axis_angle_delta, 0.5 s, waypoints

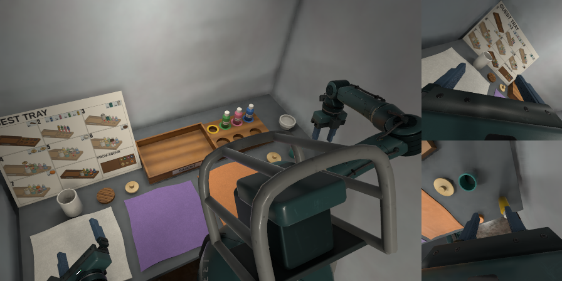R 27 -641 144, -15 15 -98, -68 -73 0, 56. L 460 121 160, 87 -43 -23, -26 -81 53, 110. Base. Camera 64 221 903, 30 -60 -74, -85 -52 8

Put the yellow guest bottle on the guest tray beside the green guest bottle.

right position: -5.3 -0.2 -2.5; rotation: 0.19 0.17 0.97 2.1
left position: 0.0 0.0 0.0
base: 0.0 0.0 0.0
